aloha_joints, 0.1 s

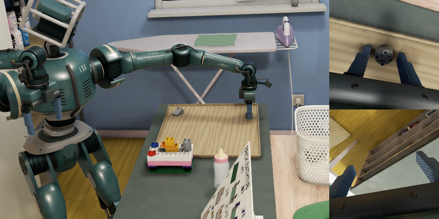R joints -32 139 50 93 130 -93 18, 433 -250 326, 1 0 -100, -35 94 -1, 110. L joints 89 73 -109 40 -75 78 9, 388 704 26, 0 0 -100, 69 -73 0, 49. Torso joints 369. Base. Camera 1776 -779 945, -74 54 -40, 62 78 -7
[1.562, 1.276, -1.900, 0.700, -1.314, 1.355, 0.152, 0.45, -0.550, 2.421, 0.881, 1.631, 2.267, -1.630, 0.312, 1.00, 0.369, 0.000, 0.000, 0.000]

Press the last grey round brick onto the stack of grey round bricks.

[1.564, 1.276, -1.900, 0.699, -1.315, 1.357, 0.151, 0.16, -0.550, 2.421, 0.881, 1.631, 2.267, -1.630, 0.312, 1.00, 0.369, 0.000, 0.000, 0.000]
